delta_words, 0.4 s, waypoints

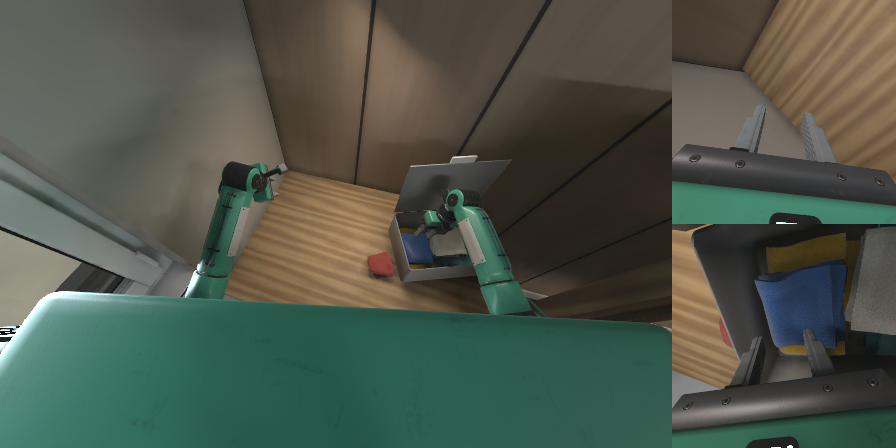R 333 745 416, -27 96 -2, 96 27 9, 44. L -220 596 523, 11 81 57, 19 54 -82, 42. Base. Head 3 58. Camera 1702, 0 85 53, 100 0 0

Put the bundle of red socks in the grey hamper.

R left 3 up 10 near 2 cw 3 tipright 1 open 6 L right 0 E499500
